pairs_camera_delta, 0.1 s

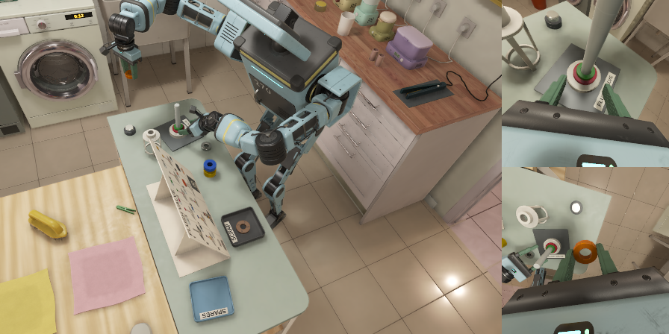R -482 -377 1482, -11 62 77, -79 -53 31, 40. L -280 -173 1611, -72 3 69, 53 -62 58, 68. Base. Camera 1241, 11 -62 -78

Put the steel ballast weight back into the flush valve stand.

R: position x=+0 y=+0 z=+0 grip=-6 | L: position x=+40 y=+17 z=-15 rotation rx=-0.2 ry=+0.3 rz=-0.2 grip=-2 | base forward=+0 left=+0 turn_left=+0.0
